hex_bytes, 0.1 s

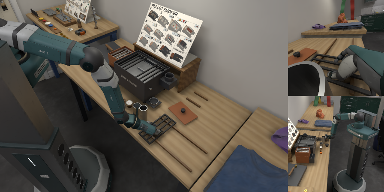R 84 896 642, 54 68 49, 67 0 -74, 24, tips 16 20 124, 15 75 125, 6 43 74. Base. Camera 1658, 1 70 71, 100 -1 0

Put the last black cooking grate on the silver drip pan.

7FB7FC803800800800D047FE8287F48077E47F6800800800800800800
